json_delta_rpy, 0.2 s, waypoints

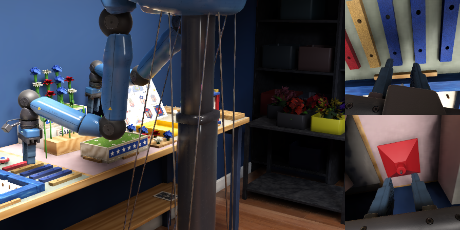R 699 -298 950, 17 0 -99, 1 100 0, 33. L 387 365 906, 5 3 -100, -94 33 -4, 33. Base. Camera -988 1434 1425, 55 -81 -21, -82 -57 0

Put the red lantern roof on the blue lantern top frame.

{"right": {"position": {"x": -0.6, "y": -0.6, "z": -15.4}, "rotation": {"roll": 0.0, "pitch": -0.2, "yaw": 0.0}}, "left": {"position": {"x": 0.0, "y": -0.1, "z": 0.0}}, "base": {"forward": -0.1, "left": -0.1, "turn_left": 0.0}}
